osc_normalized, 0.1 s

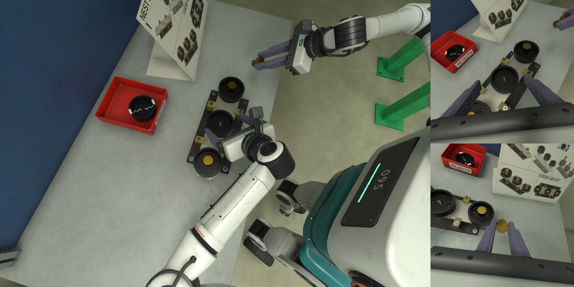R 528 -220 163, 65 13 -75, 40 -89 20, 29. L 482 13 124, 62 -28 -73, -41 -91 0, 108. Base. Camera 360 260 725, 17 -28 -94, -77 -63 5

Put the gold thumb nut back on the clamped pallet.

[-0.006, 0.111, -0.017, -0.037, 0.092, 0.030, 0.70, -0.018, 0.104, 0.040, -0.002, -0.002, 0.033, -0.69, 0.000, 0.000, 0.000]
